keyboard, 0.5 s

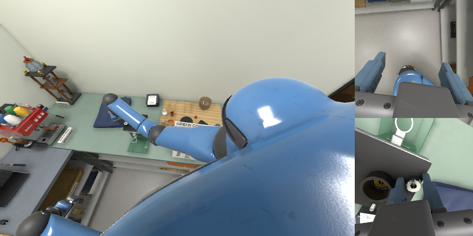R -348 674 427, -1 100 0, -88 -1 -47, 31. L -517 709 -38, -32 94 12, 37 1 93, 94. Base. Head -38 55. Camera 1701, 0 82 57, 100 0 0

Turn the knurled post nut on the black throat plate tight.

R> d1 x17
